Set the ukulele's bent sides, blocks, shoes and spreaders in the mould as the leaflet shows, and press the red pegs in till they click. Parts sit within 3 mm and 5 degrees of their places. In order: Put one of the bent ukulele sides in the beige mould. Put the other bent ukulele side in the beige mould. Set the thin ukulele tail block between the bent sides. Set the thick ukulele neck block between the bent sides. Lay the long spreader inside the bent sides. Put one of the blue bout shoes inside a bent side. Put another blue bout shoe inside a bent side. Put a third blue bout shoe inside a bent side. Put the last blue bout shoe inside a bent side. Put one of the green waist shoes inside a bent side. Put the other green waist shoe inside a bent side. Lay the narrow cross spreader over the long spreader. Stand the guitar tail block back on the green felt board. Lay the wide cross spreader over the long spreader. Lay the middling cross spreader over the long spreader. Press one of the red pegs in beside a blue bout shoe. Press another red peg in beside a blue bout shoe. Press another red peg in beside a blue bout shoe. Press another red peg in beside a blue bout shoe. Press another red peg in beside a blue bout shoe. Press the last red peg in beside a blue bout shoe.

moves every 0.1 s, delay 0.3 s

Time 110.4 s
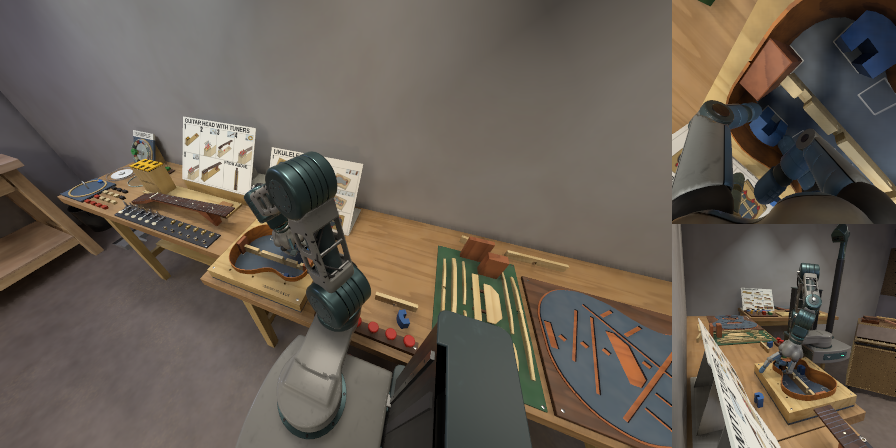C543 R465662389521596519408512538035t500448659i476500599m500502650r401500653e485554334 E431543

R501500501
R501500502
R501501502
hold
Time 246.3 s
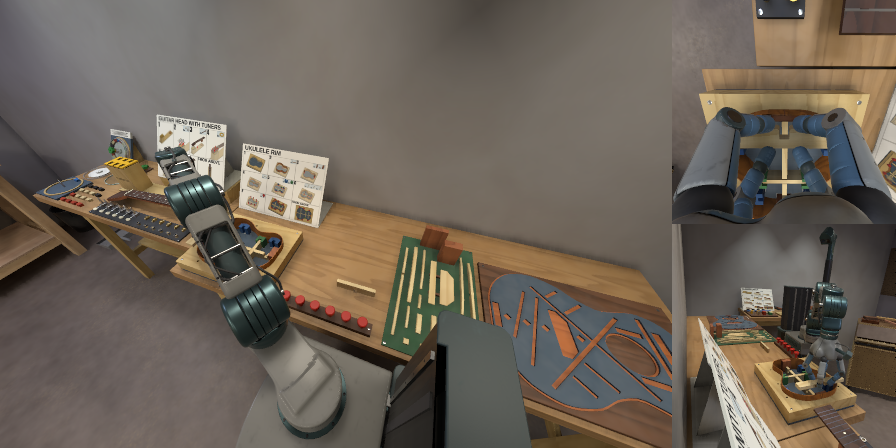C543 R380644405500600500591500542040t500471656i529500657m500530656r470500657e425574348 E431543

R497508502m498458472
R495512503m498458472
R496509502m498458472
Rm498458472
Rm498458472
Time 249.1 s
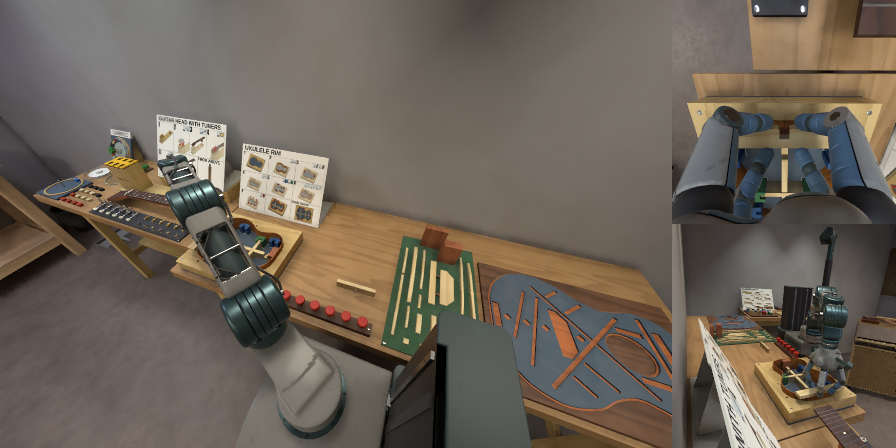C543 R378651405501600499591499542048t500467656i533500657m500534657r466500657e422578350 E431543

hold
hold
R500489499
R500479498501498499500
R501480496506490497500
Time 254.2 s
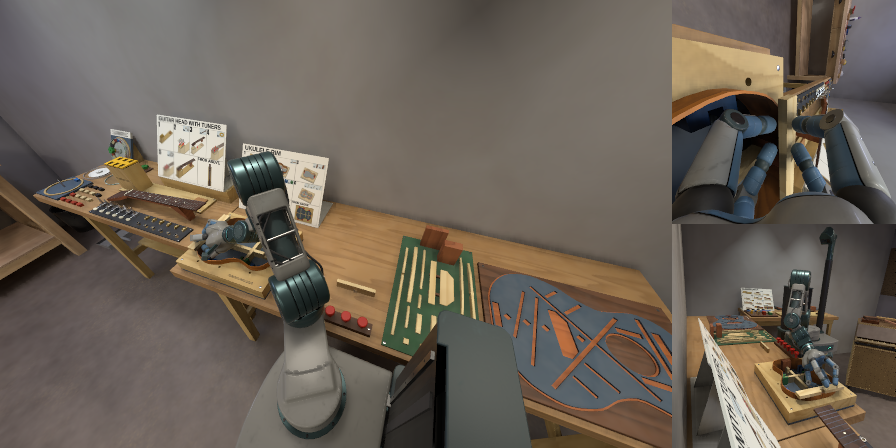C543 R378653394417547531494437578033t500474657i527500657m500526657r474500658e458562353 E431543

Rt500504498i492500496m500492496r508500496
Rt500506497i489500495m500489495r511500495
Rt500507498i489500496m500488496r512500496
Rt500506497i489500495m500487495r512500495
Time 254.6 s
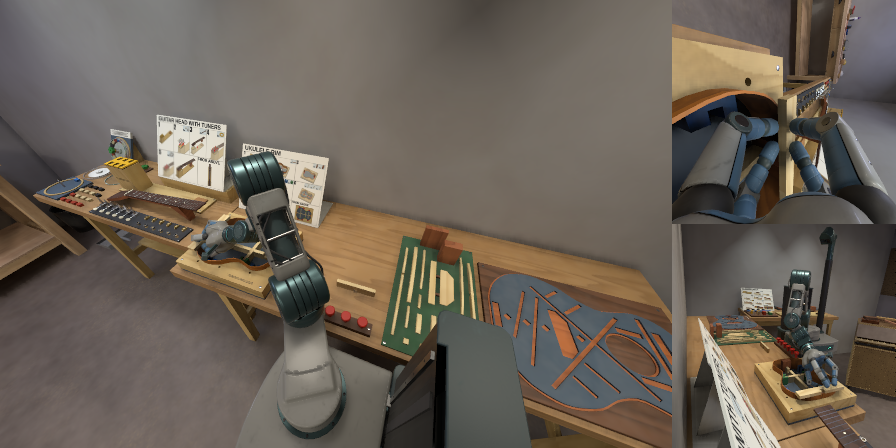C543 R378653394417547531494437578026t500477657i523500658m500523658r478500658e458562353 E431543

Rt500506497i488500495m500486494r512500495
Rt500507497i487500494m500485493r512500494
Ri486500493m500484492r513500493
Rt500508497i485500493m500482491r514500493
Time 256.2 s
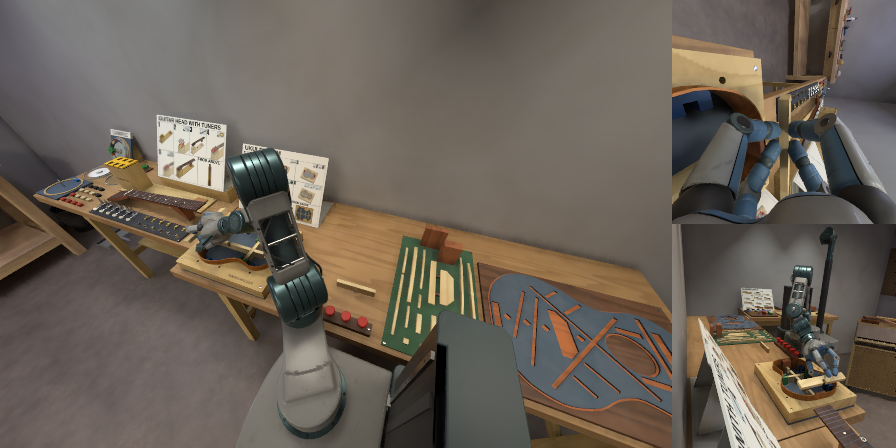C543 R378642394417547531494437578017t500482655i519500656m500518656r483500656e463556344 E431543

Rt500515492i473500483m500472482r527500484
R502495500500500499500
R505488499499500496500
R508488496498500490500e511490475
R512498494496500481500i471501481m500470480r528501482e508490472
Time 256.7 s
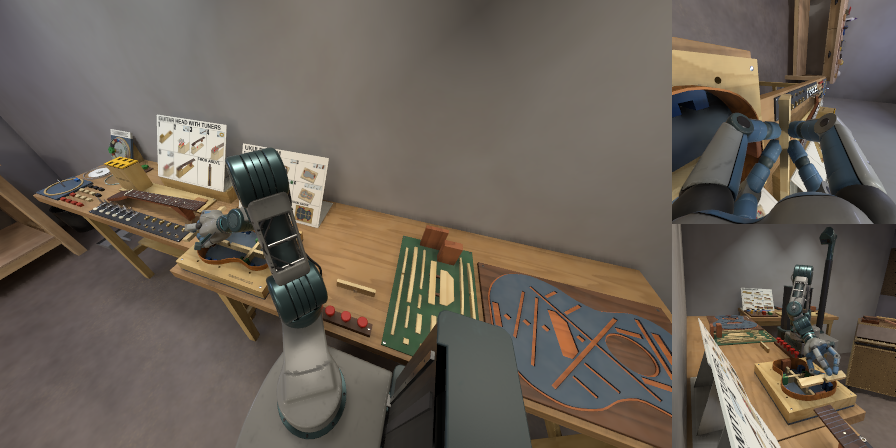C543 R378641394417547531494438578016t500483655i518500656m500518656r483500656e463556343 E431543

R514506494494501474500t500518490i468501478m500467477r531501479
R514509494492501471500t500518489i467501477m500466476r532501478
R513509495491502472500t500519489i466501476m500465475r533501477
R512510496490502472500m500465474r534501476
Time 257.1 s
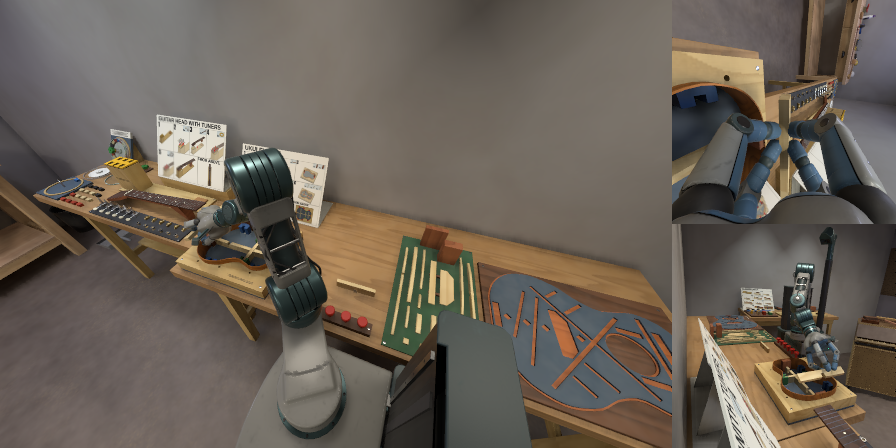C543 R381638393425559529485442580016t500483655i518500656m500518656r483500656e466553335 E431543

R511513496489501472500t500520488i465501474m500464473r534501475
R510516496488501473500i464501473m500463472r535501474
R509517496490501478500t500521487i463501472m500462471r536501473
R506518498493500485500m500461470r536501473
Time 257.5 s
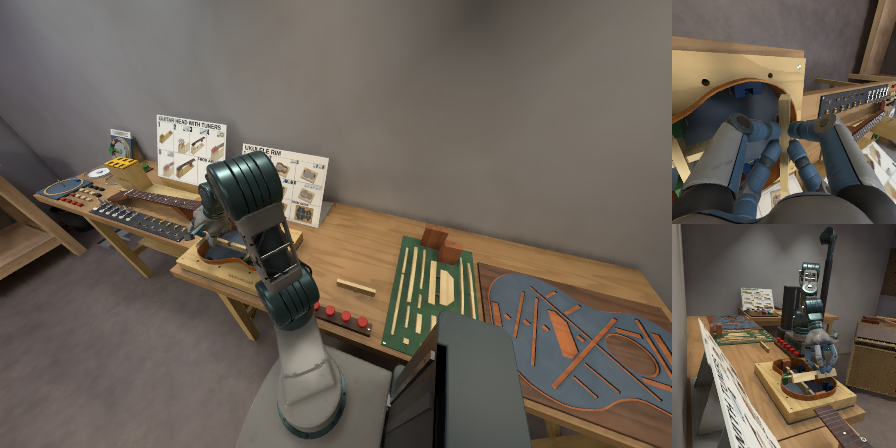C543 R388643390455587521467462586016t500483654i518500656m500518656r483500655e461552331 E431543

R503515499496500492500i462501471
R500508499t500519488i465501474m501464472r534501475
Rt500514492i471501481m501470480r527501482
R500500500t500513493i472501482m501471481r526501484
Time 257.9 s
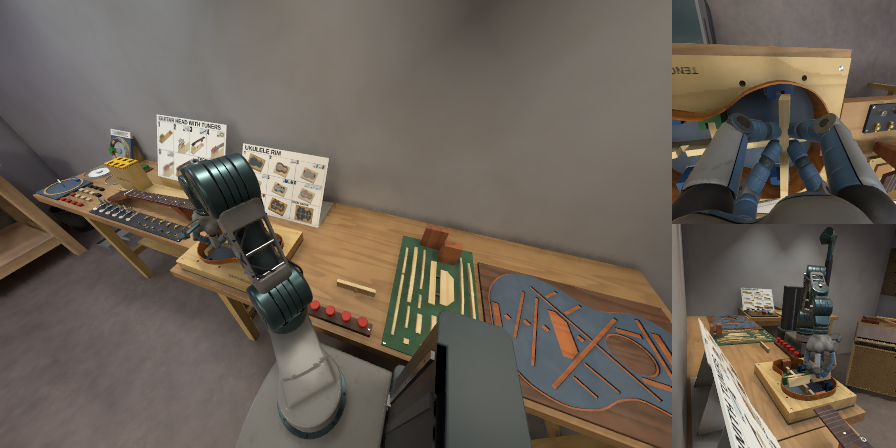C543 R393650389483598508460486590015t500483654i518500656m500518656r484500655e449556336 E431543

Rt500514493i472501482m501471481r527501483
Ri472501482r527501483
hold
R500501499501500502500
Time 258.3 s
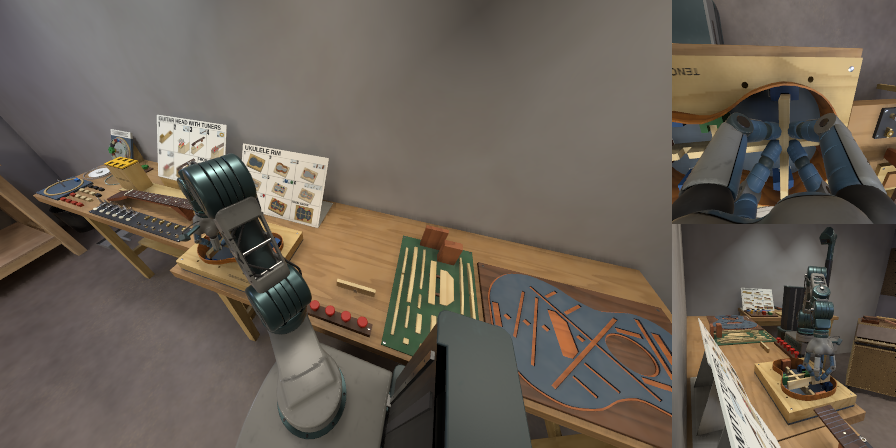C543 R393652388486599506459488591016t500483654i518500656m500518656r483500655e447557337 E431543

R499503498501501505500
R499504497500502506500
R500504499498501505500
R500505501497500502500
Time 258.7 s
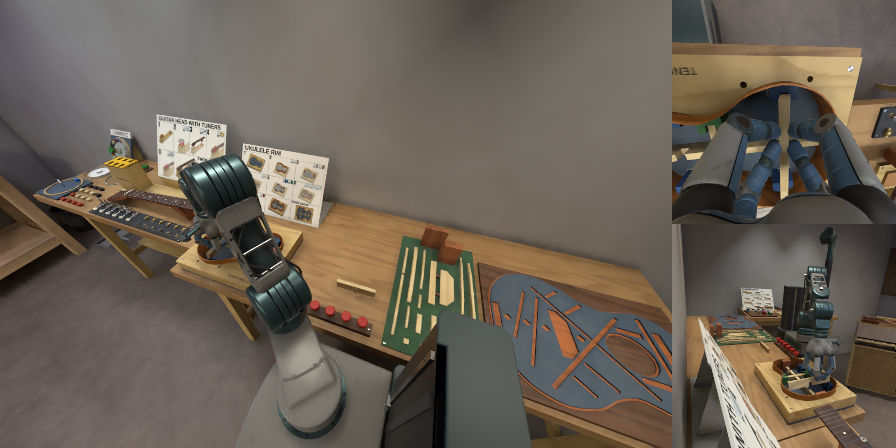C543 R393652388484598507460487591016t500483655i518500656m500518656r483500655e448556337 E431543

R501504503498500501500
R502501505t500514493i472501482r526501484
R502501504500500500500
R501503501502500499500
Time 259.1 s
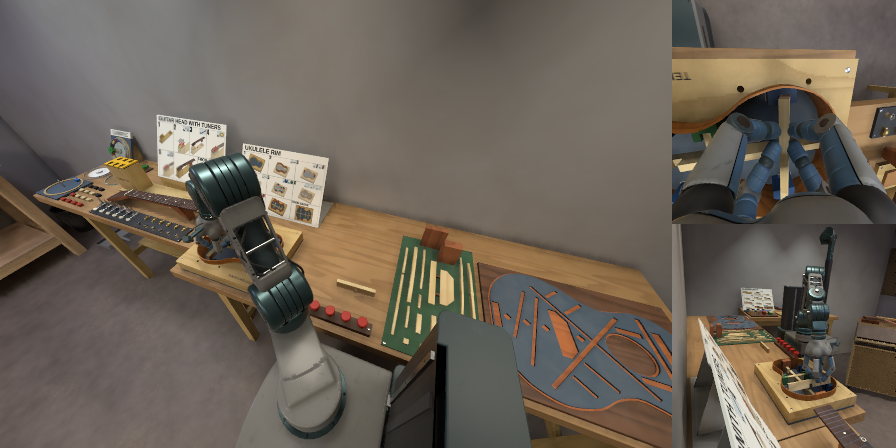C543 R392654388479598505462487591016t500483655i518500656m500518656r483500655e450556338 E431543

R501504498
R502502497500500498500
R501501499498500494500t500515492i471501481m501470479r527501483
R497501501496499489500t500513493i473501483m501471481r525501485
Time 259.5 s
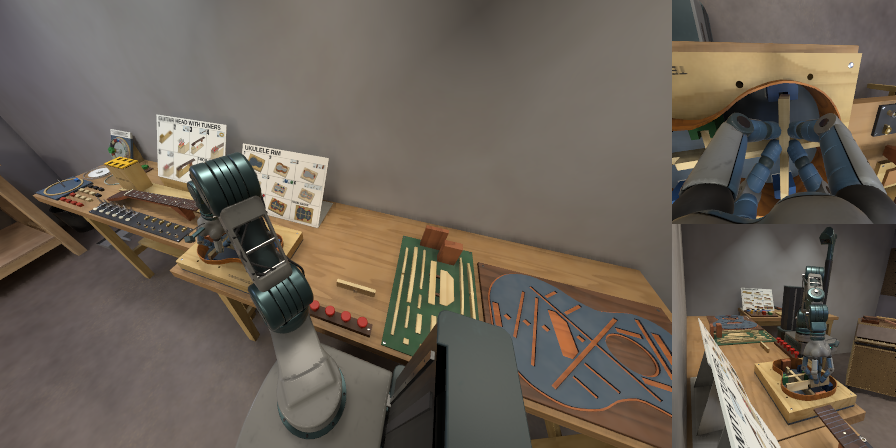C543 R393655389479598507462485591016t500483655i518500656m500518656r483500655e450557339 E431543

R494501502494499485500t500516491i470501479m501468477r529501481
R493502503494500482500t500518490i466501476m501465474r532501478
R493502502495500484500t500521488i463501472m501461470r536501474
R495503500498499491500i463501471m501461469r536501473
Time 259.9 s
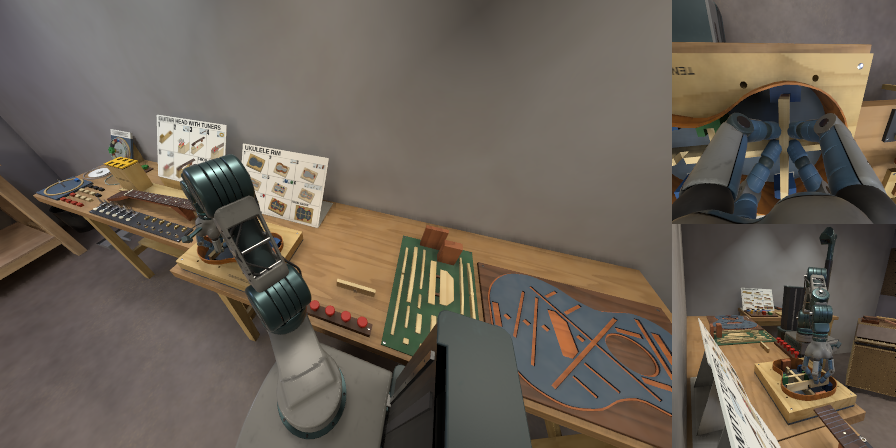C543 R393655389490599503460493591016t500483655i518500656m500518656r483500655e446558340 E431543

R499503500501499497500t500519489i465501474m501463472r534501476
R500504499t500514493i471501481m501470479r527501483
R499504499502499500500t500512494i474501483m501472481r525501485
R500505500i473501483m501472481r525501485
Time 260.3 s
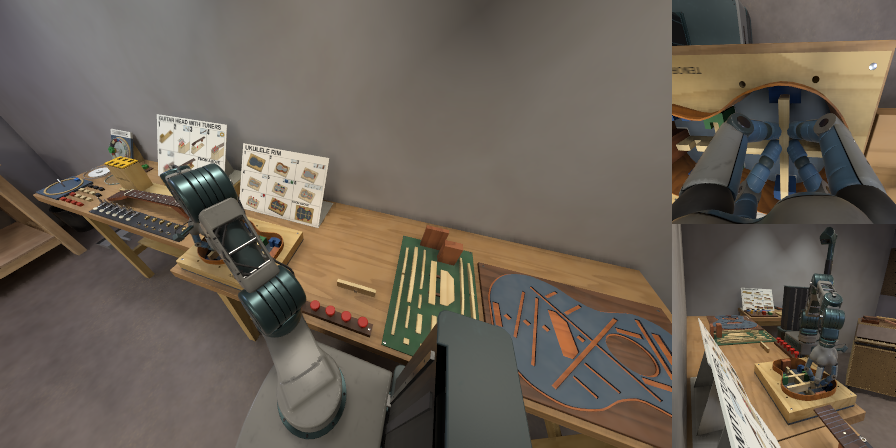C543 R392657389508600497459506591015t500483655i517500655m500517656r484500655e434565343 E431543

R501505500i473501483m501472481r525501485
R500506500
R499506500
R500505500
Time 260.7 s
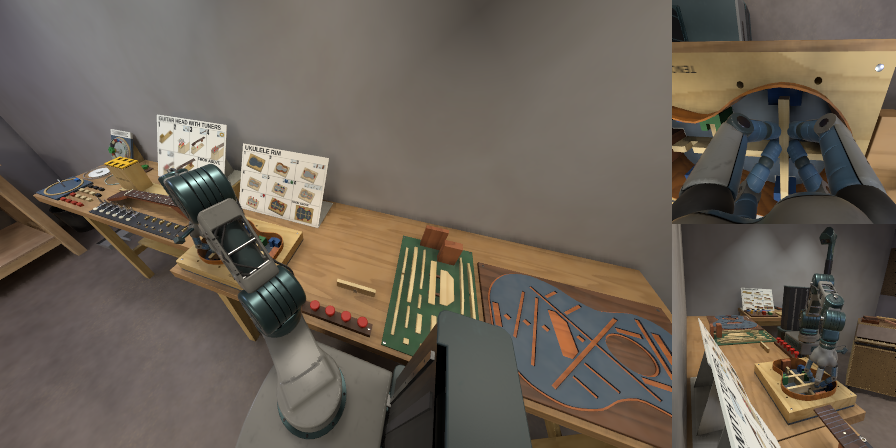C543 R392658389508600500458504591016t500483655i518500656m500518656r483500656e433565343 E431543

R500505500
R500505500
R500505500i474501483m501472481r525501485
R500505500
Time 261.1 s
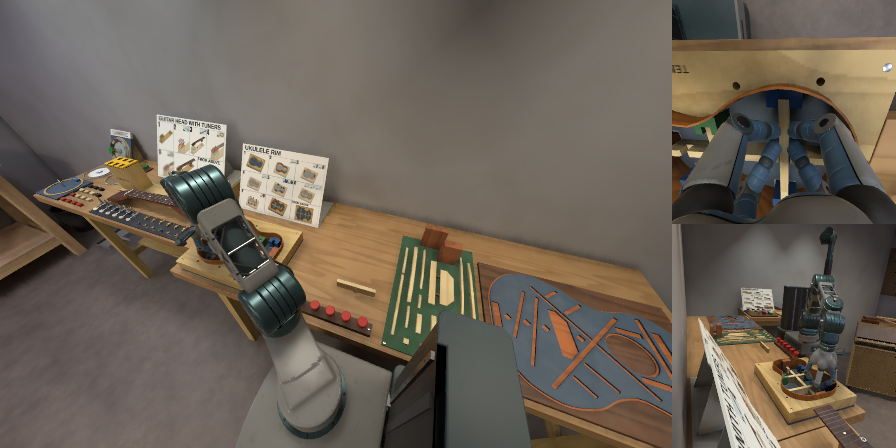C543 R392661389508600499458504591016t500483655i518500656m500518656r483500656e433566343 E431543

R500505500
hold
Rt500514493i472501481m501470479r527501483
Ri472501482m501470480r526501484
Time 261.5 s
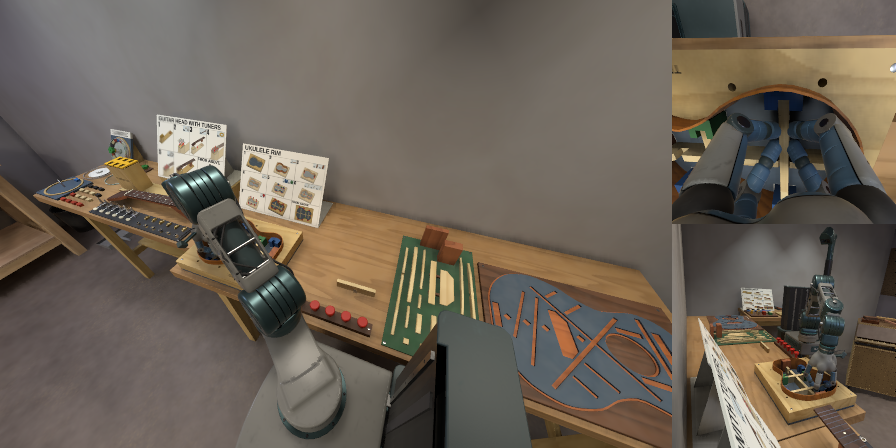C543 R391663389508600499458504591016t500483655i518500656m500518656r483500656e432566344 E431543

Ri470501480m501468478r528501482
Rt500513493i474501483m501472482r525501485
Rt500505498i489500495m500489494r510500495
Rt500499500i501500500m500501500r499500500
Rt500497500i503500500m500503500r497500500
Rt500495500i504500500m500504500r495500500
Rt500491501i509500500m500509500r491500500
Rt500490502i510500501m500510501r489500501
Rt500494502i507500501m500507501r493500501
Rt500498501i505500501m500502501r497500501
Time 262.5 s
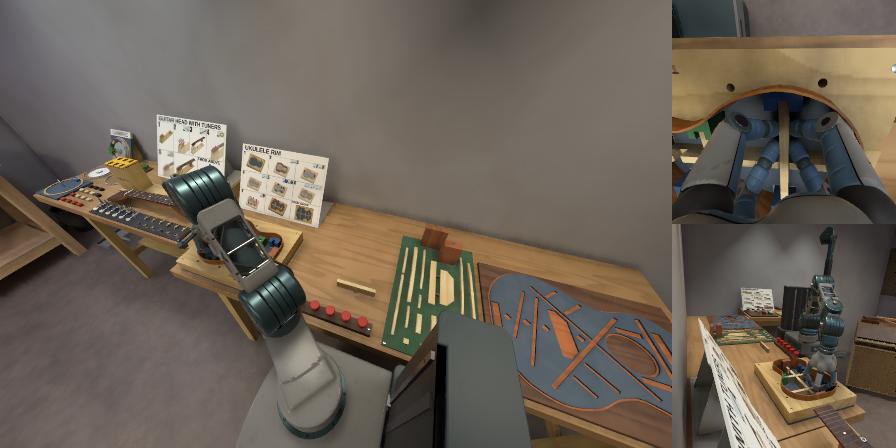C543 R391663389508600500458504591023t500479655i521500656m500521656r479500656e432566344 E431543

Ri504500501
Ri504500501
Ri504500501
hold
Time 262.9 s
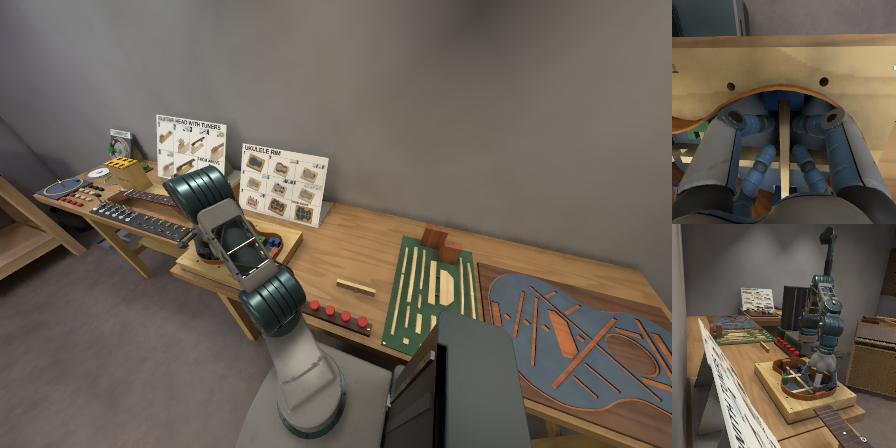C543 R392664389508600499458504591041t500470657i528500657m500530657r470500657e432566344 E431543

hold
R500495499i502500501
R500490499
R500486499i500500501
R500483500i498500499
R500480501
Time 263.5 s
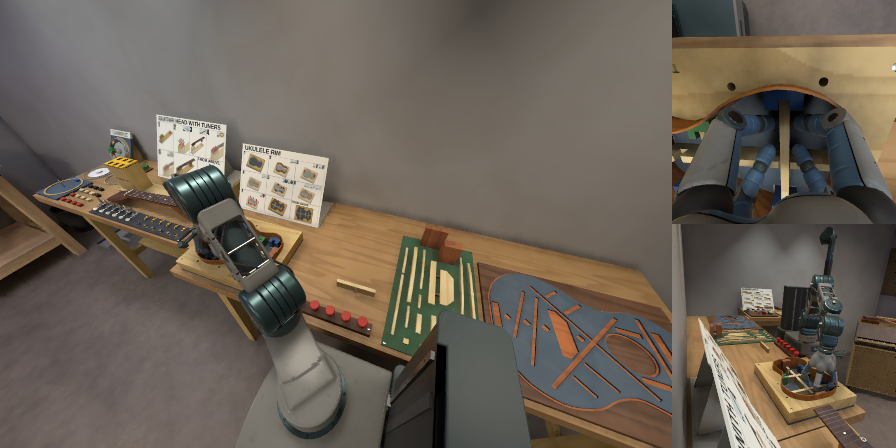C543 R392663389508600499458504591040t500470657i531500658m500529658r470500657e433566344 E431543

R500478500i498500499
R500479500
R500482500
R500490500
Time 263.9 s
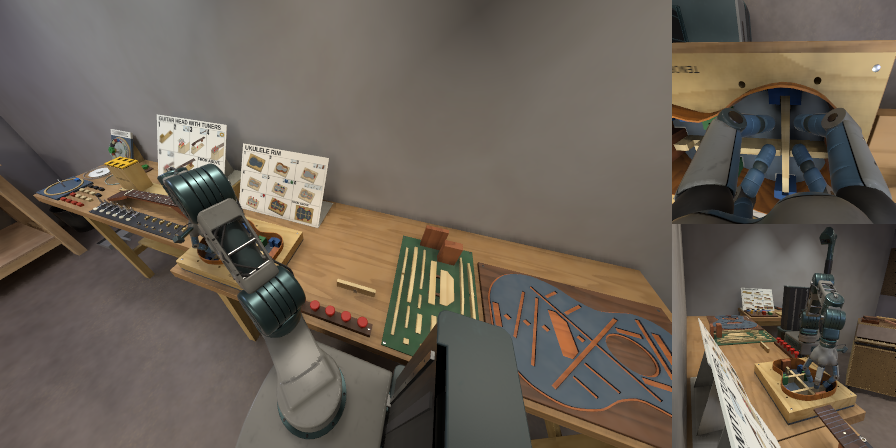C543 R391656389508600500458504591040t500470657i530500658m500529658r470500657e434564342 E431543

R500496500
hold
hold
Rt500489500i507500500m500510500r507500501
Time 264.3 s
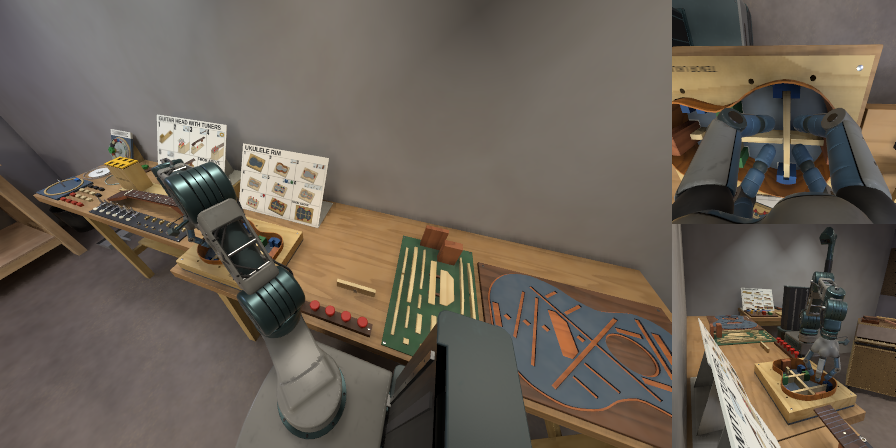C543 R392649389508600500458504591040t500470657i530500657m500529658r470500657e435563341 E431543

Rm500516502
Rt500491500m500519503r507500501
Rm500519502r508500500
Rm500519501r508500500
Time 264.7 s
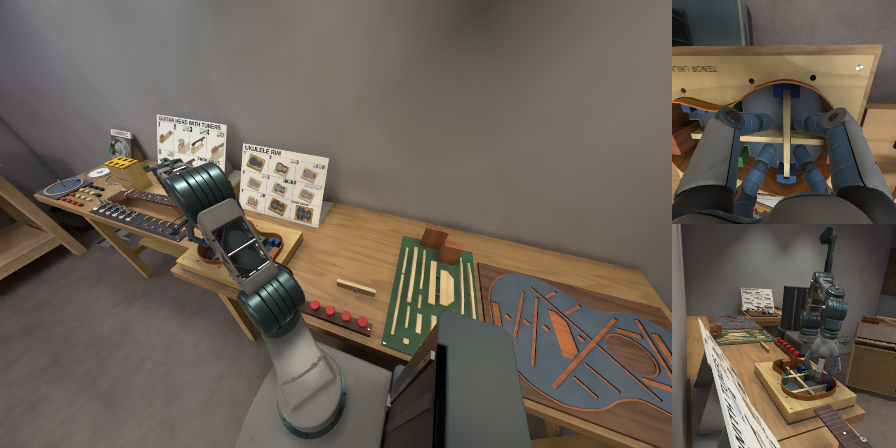C543 R391649389508600500458504591050t500465657i533500657m500534658r473500658e435563341 E431543

Rm500519500r508500500
Rm500517499r508500499
Rm500513499r507500499
Rm500510500
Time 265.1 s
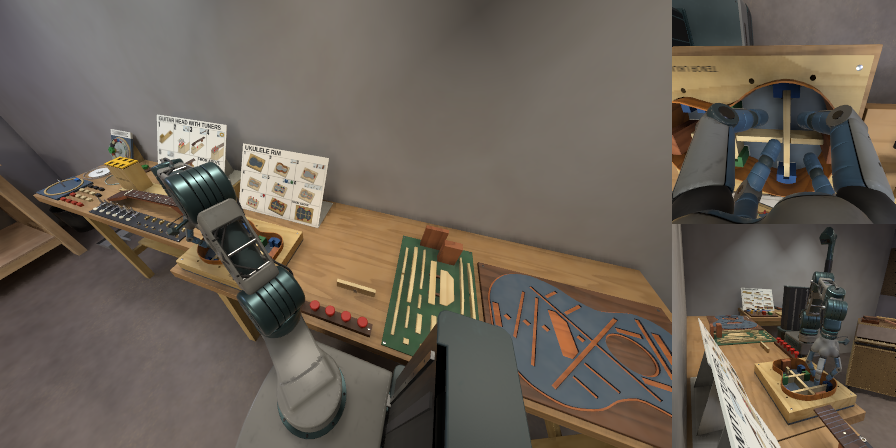C543 R391649389508600500458504591079t500459657i537500657m500557660r482500658e435563341 E431543

Rm500507500
Rm500506500
Rm500507500
Rm500506500
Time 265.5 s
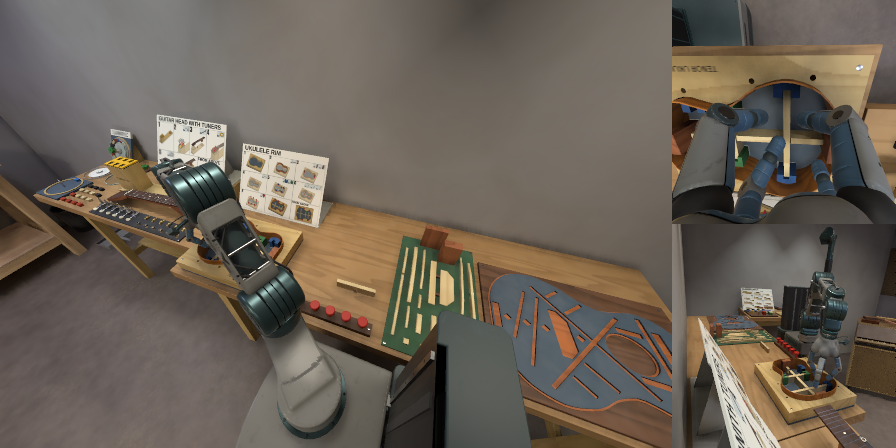C543 R391649389508600500458504591096t500459657i537500657m500573660r490500657e435563341 E431543

R503496500500501500500m500506499
R508488499500502500500m500507499
R522486498500505500500m500507499
R539490497500510501500m500506499e533485493
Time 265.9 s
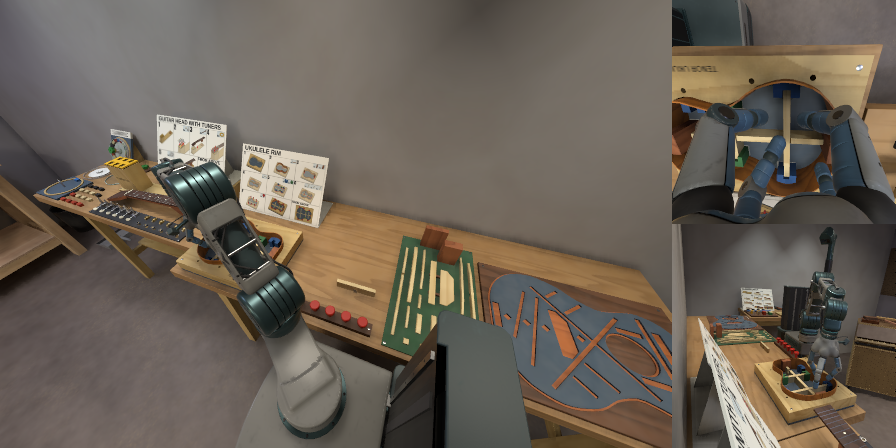C543 R392648389508600500458504591103t500459657i537500657m500581660r490500657e435563341 E431543

R552495496500516502500m500506499
R559497496500519502500m500505499
R561499495500521502500
R561500495500523502500
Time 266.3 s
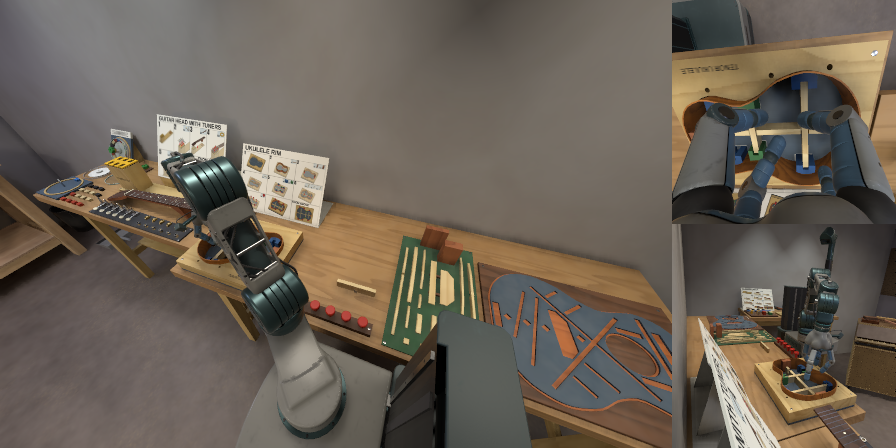C543 R403644388507600499468503595111t500459657i537500657m500589659r490500657e443558338 E431543

R562500495500524502500
R561499495501523502500
R560499495501521501500
R557500495500519501500
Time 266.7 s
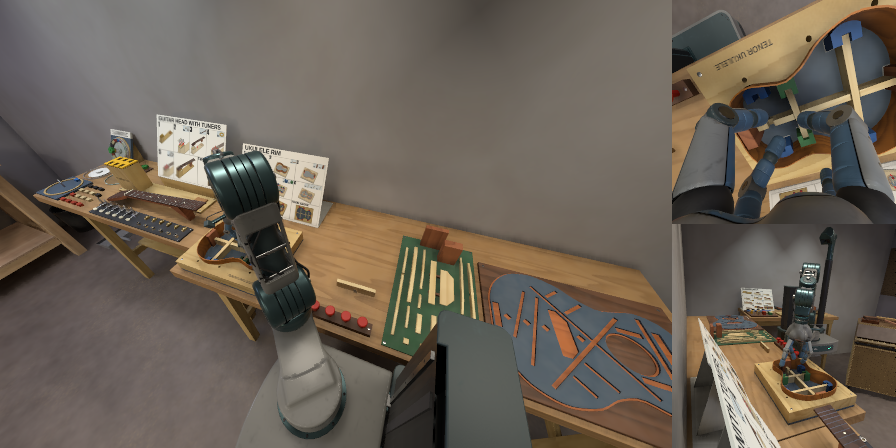C543 R428644386503600499499501600115t500459657i537500657m500593658r490500657e460552331 E431543

R549500496500515500500
R538500497500510500500
R524500498500506500500e512500494
Re507500498
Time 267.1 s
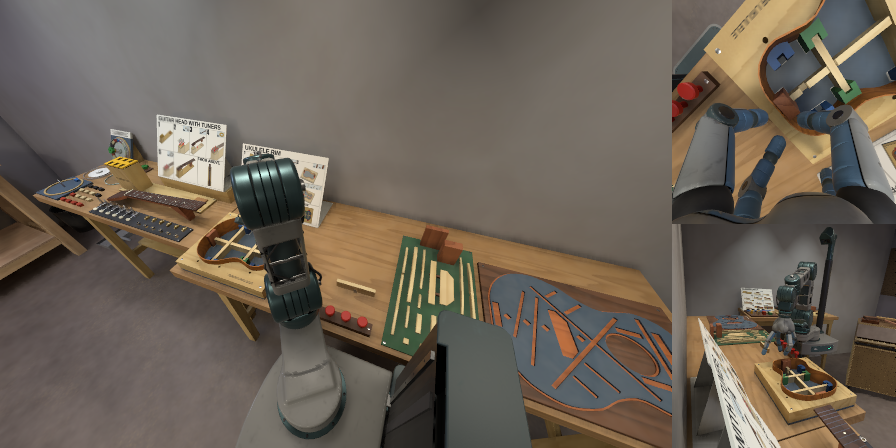C543 R453644384500600500529500596115t500459657i537500657m500593658r490500657e474550322 E431543

R502500500500500499500
hold
hold
hold
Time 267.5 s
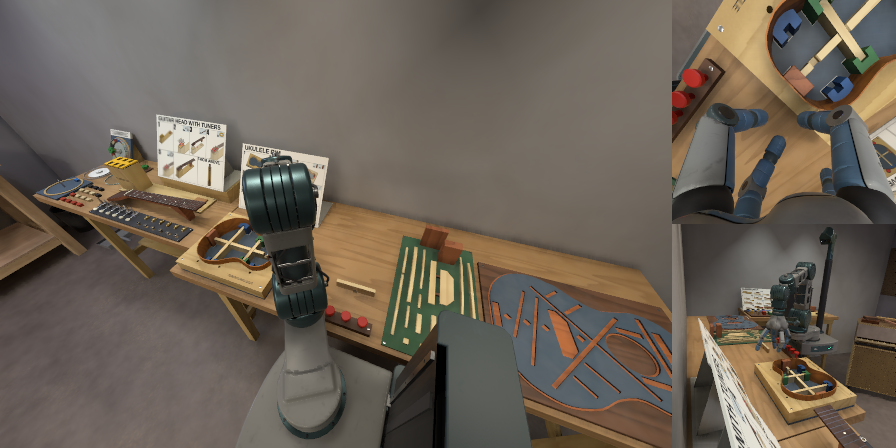C543 R461643383499600500536500593115t500459657i537500657m500593658r490500657e479550319 E431543

B494500501
B483500502
B471500503
B461500504
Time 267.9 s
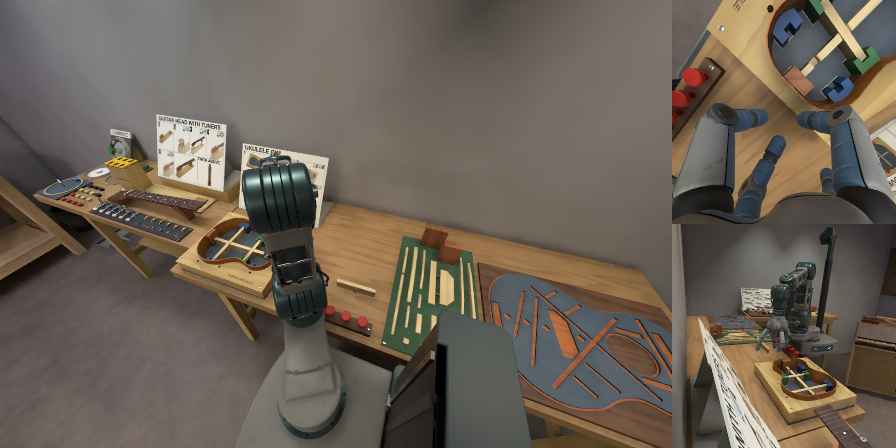C543 R461643383500600500535500594115t500459657i537500657m500593658r490500657e479550319 E431543

B452500505
B444500506
B438500507
B436499507
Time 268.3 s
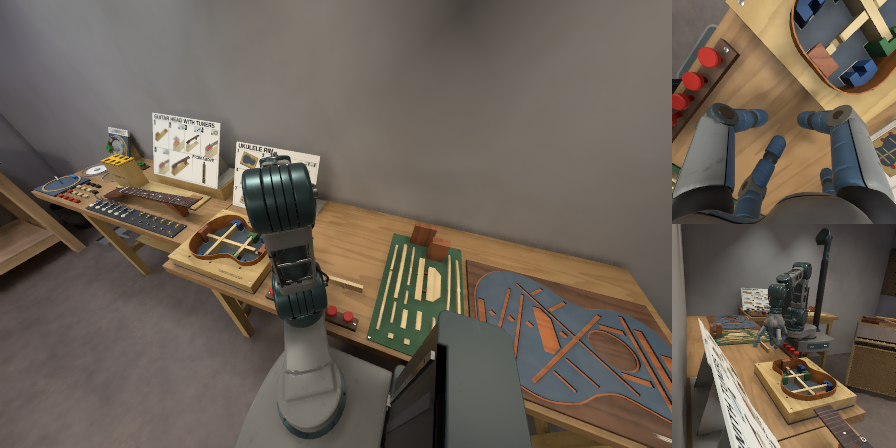C543 R461643383500600500535500594115t500459657i537500657m500593658r490500657e477550320 E431543

B435499507
B437500506
B441500505
B447500506
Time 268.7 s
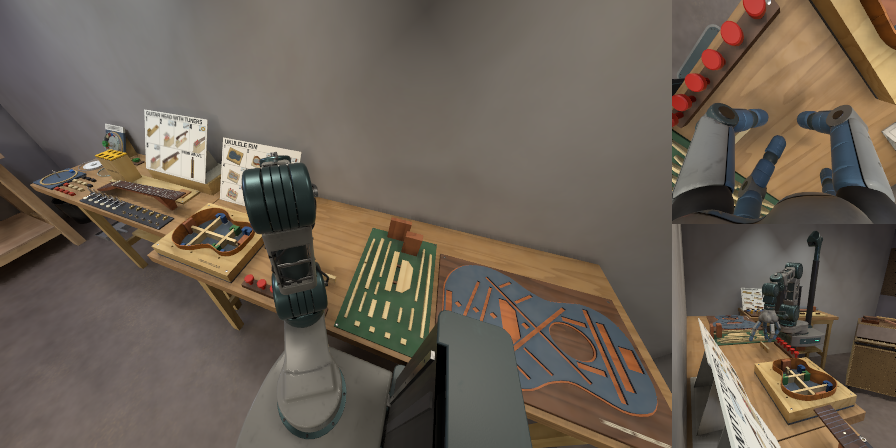C543 R461643383500600500535500594115t500459657i537500657m500593658r490500657e476550320 E431543

B455500505
B466500503
B477500503
B488500502
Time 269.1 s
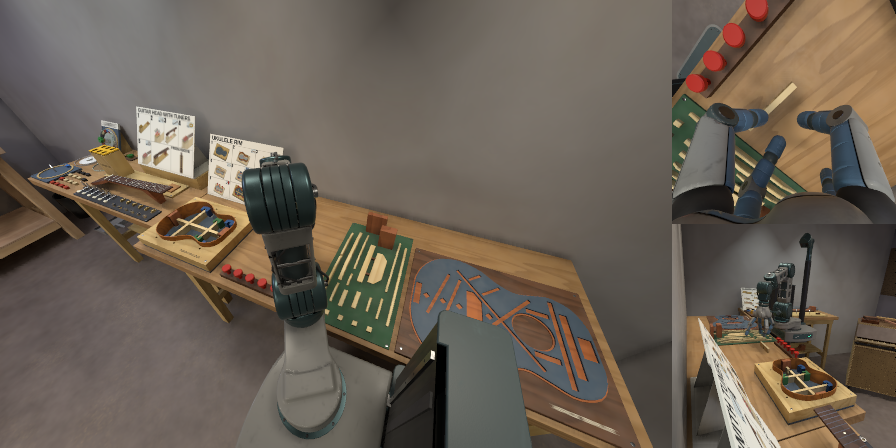C543 R461643383500600500535500594115t500459657i537500657m500593658r490500657e476550320 E431543

hold
hold
hold
hold
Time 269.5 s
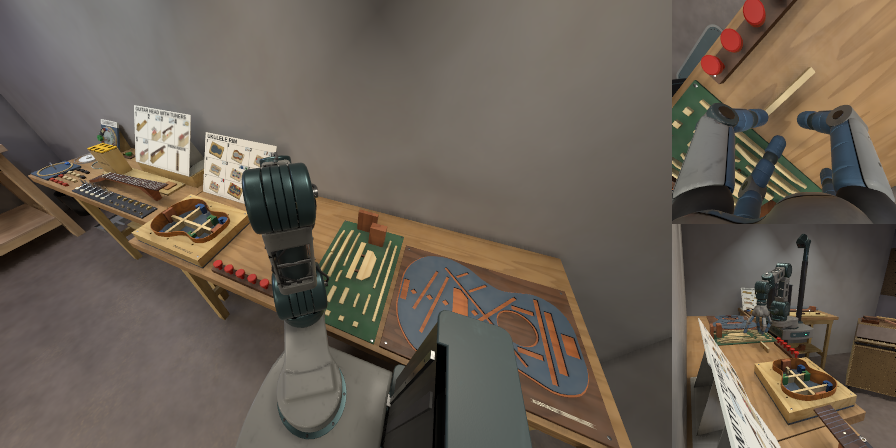C543 R461643383500600500535500594115t500459657i537500657m500593658r490500657e478550319 E431543

hold
hold
R500507500
R500514501500501500500
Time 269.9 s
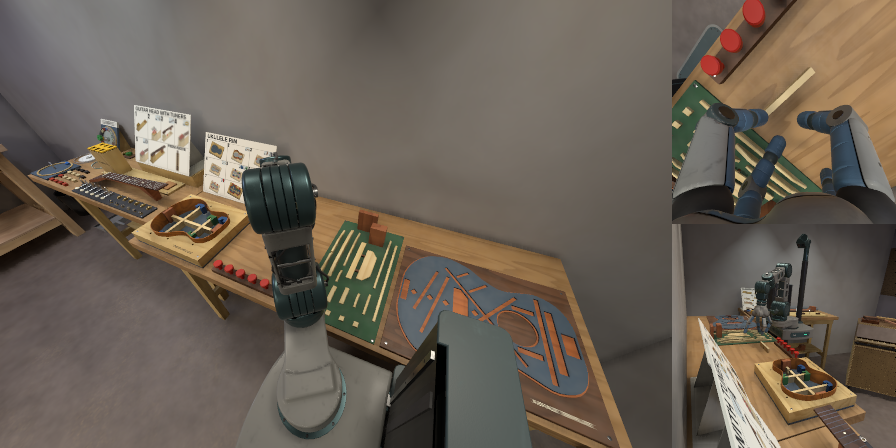C543 R461643383500600500535500594115t500459657i537500657m500593658r490500657e479550319 E431543

R499518501
R499516500
R500510500
hold
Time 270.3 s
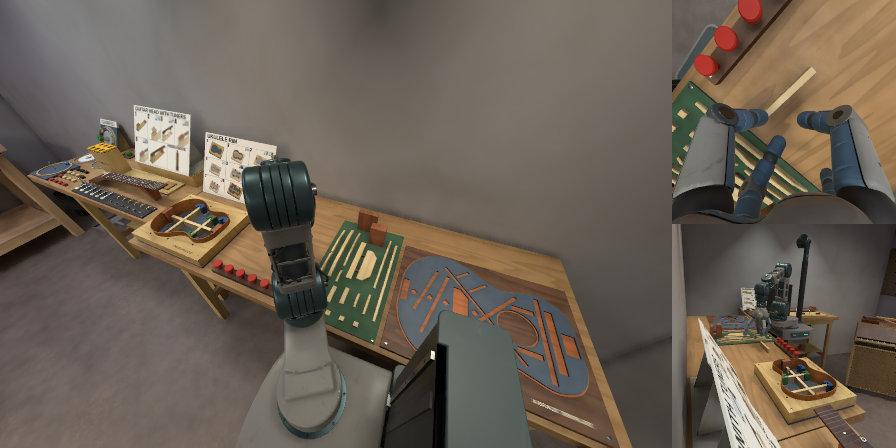C543 R461647384500600500536500593115t500459657i537500657m500593658r490500657e478550320 E431543

R500500500
hold
hold
R496509499
R492518498500501500500
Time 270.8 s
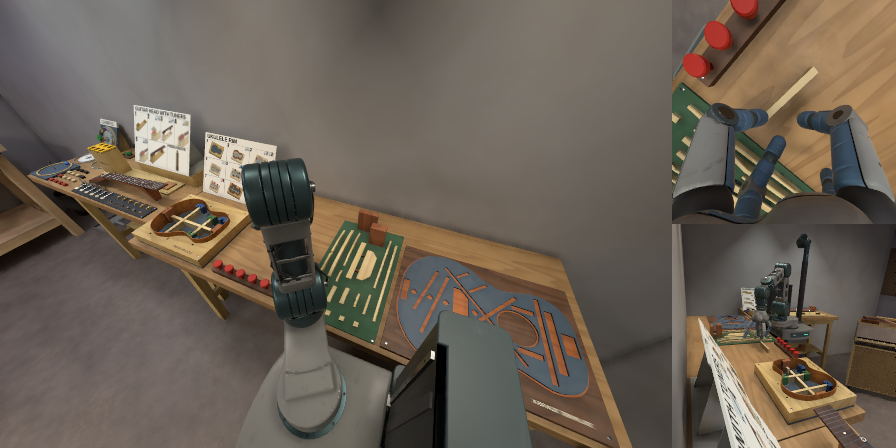C543 R461651384500600500536500593115t500459657i537500657m500593658r490500657e477550323 E431543

R492525498
R495526499500501500500
R497523497
R498516496
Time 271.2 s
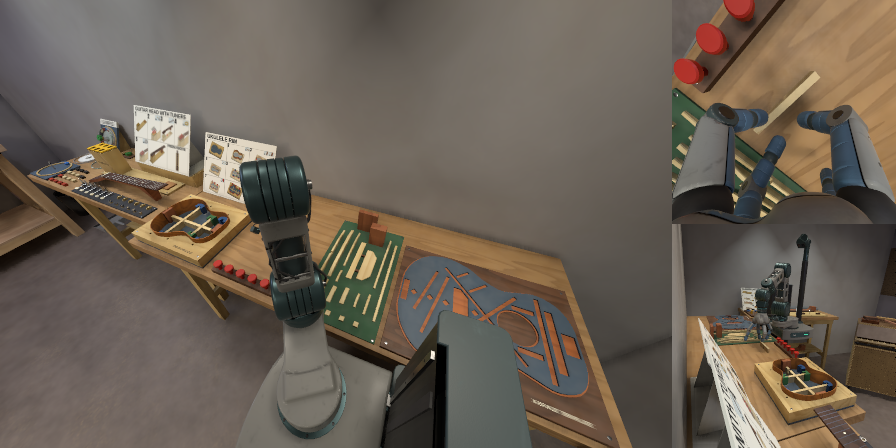C543 R459656383500600500537500593115t500459657i537500657m500593658r490500657e476550325 E431543

R499508497
R500502499
hold
hold
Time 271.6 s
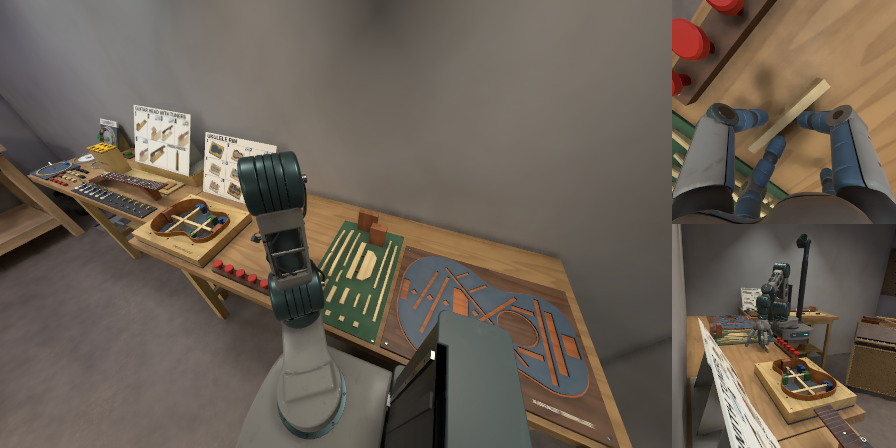C543 R458664382500600500537500593115t500459657i537500657m500593658r490500657e473551330 E431543

Rt500515500
hold
hold
hold
Rt500505499
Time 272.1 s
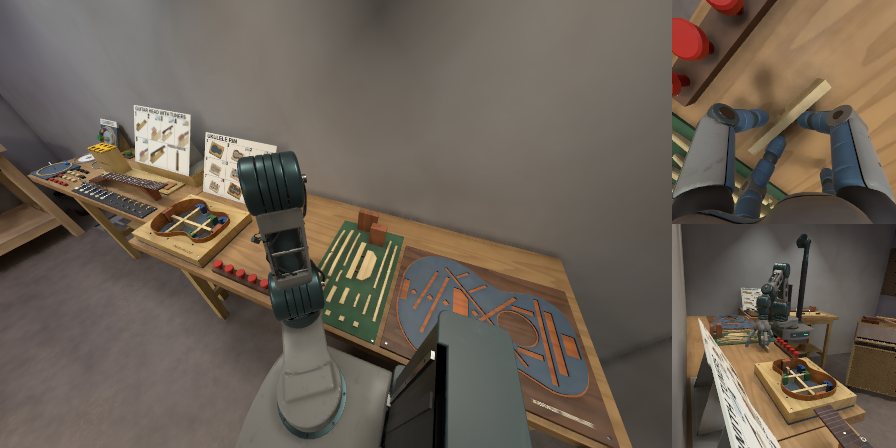C543 R458664382500600500537500593112t500462658i537500657m500593658r490500657e473551330 E431543

Rt500507499
Rt500508498
Rt500509498r500500501
Rt500509497
Rt500509496i501500501
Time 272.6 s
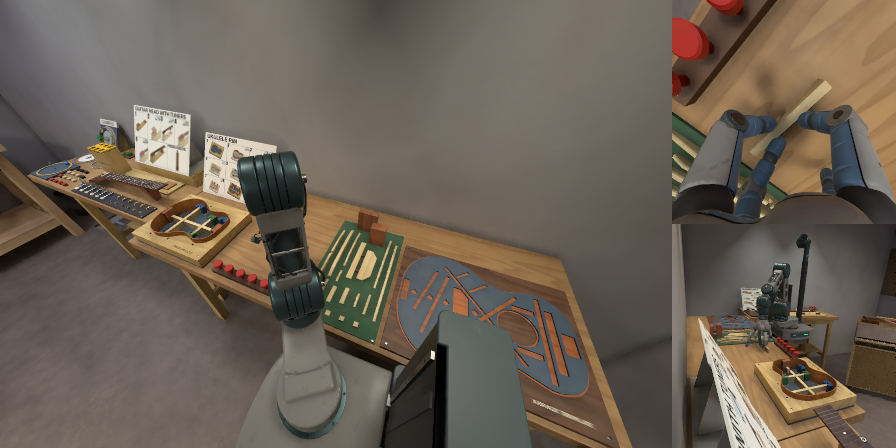C543 R458664382500600500537500593102t500473658i537500657m500593658r490500657e473551330 E431543

hold
hold
R500490500
R500479500
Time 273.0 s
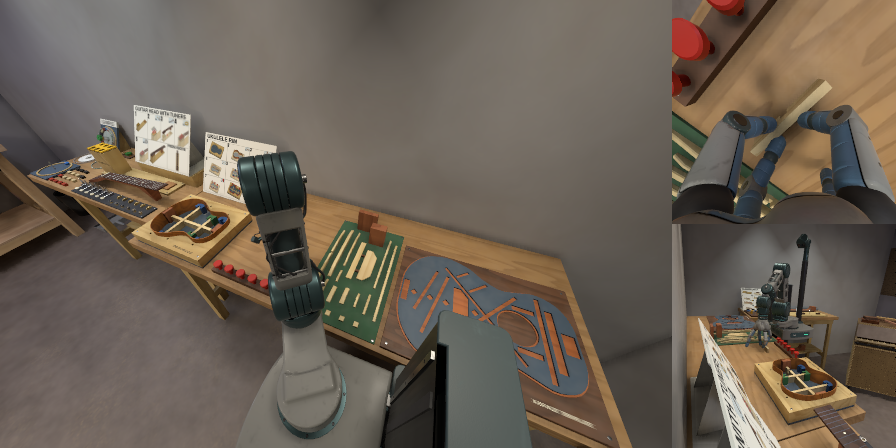C543 R458664382500600500537500593101t500474658i537500658m500593658r491500658e473551330 E431543

R500469500
R500464500
R499462500
R499463500
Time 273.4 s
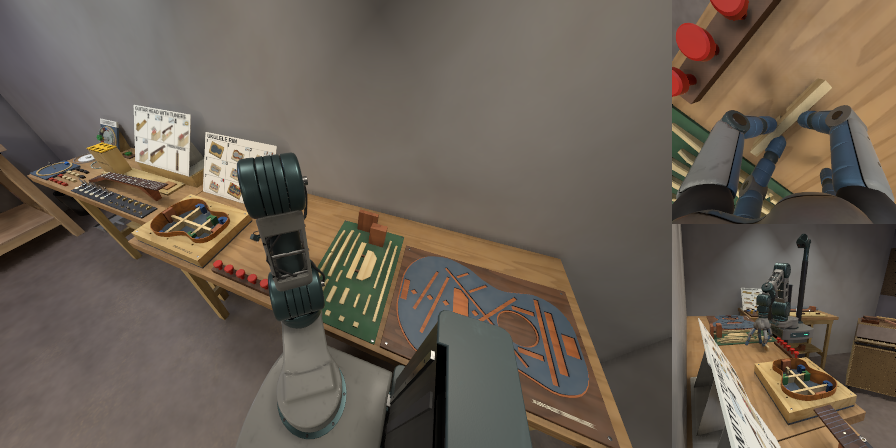C543 R458660382500600500537500593101t500474658i537500658m500593658r491500658e474550327 E431543

R500468500
R500474500
R500484500
hold
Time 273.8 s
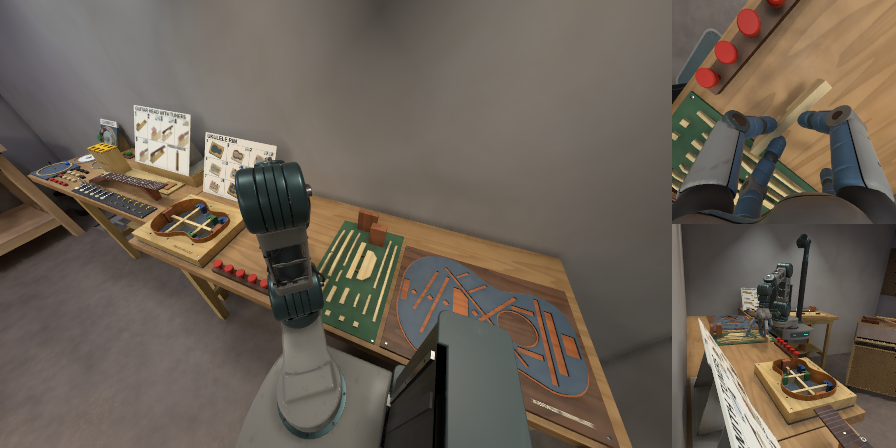C543 R458645382500600501537499593101t500474658i537500658m500593658r491500658e477550318 E431543

hold
hold
hold
hold
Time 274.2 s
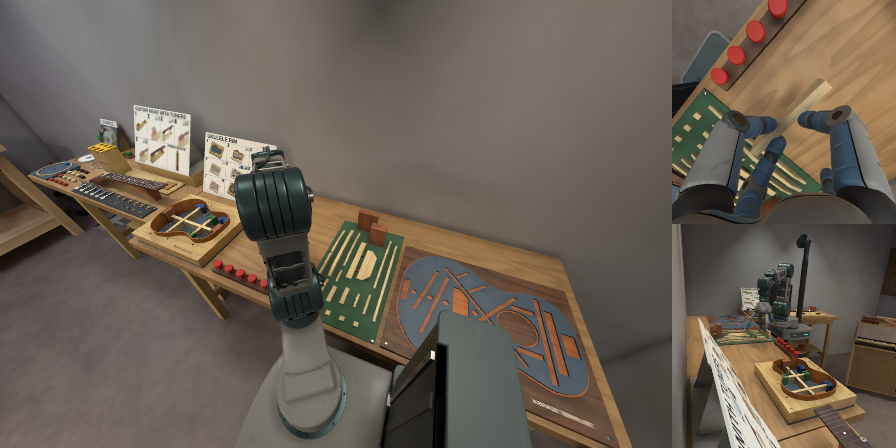C543 R458638382500600500537500593101t500474658i537500658m500593658r491500658e477550316 E431543

B503500502
B509500506
B517500510
B524500513
B530500516
